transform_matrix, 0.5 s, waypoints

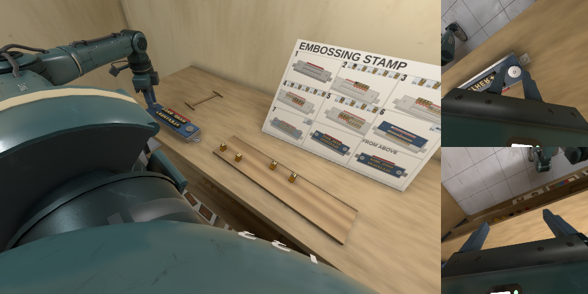R 260 -404 257, 0 0 -100, 0 100 0, 110. L 273 683 52, -1 0 -100, 59 81 -1, 34. Base. Head 49 47. Camera 81 61 443, 45 52 -73, 76 -65 0
right matrix: -1.000 0.000 0.000 0.260 0.000 1.000 0.000 -0.404 0.000 0.000 -1.000 0.257; gripper: 0.110
left matrix: -0.808 0.590 -0.008 0.273 0.590 0.808 -0.001 0.683 0.006 -0.005 -1.000 0.052; gripper: 0.034
base: 0.000 0.000 0.000
head: 0.861 0.817

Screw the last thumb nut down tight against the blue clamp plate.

left matrix: -0.807 0.590 -0.008 0.258 0.590 0.807 -0.001 0.650 0.006 -0.006 -1.000 0.122; gripper: 0.050
